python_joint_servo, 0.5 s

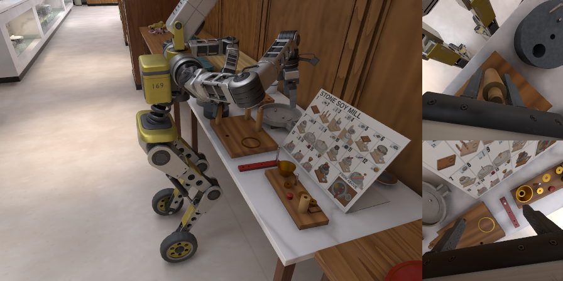R joints 134 73 -110 114 -78 100 60, 383 -341 281, 16 -6 -98, -34 -94 0, 110. L joints 93 -2 -101 115 -80 87 -125, 214 -21 85, -13 22 -97, 86 51 0, 38. Torso joints 320. Base. Camera -180 -1158 697, 25 80 -54, 95 -30 1
right.servo_j([2.342, 1.267, -1.916, 1.994, -1.359, 1.751, 1.051])
right.gripper.move(0.110)
left.servo_j([1.618, -0.027, -1.765, 2.000, -1.393, 1.523, -2.175])
left.gripper.move(0.038)
torso.move(0.320)
base.move(0.000, 0.000, 0.000)

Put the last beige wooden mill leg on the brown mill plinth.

left.servo_j([1.651, -0.019, -1.714, 2.009, -1.343, 1.555, -2.173])
left.gripper.move(0.045)
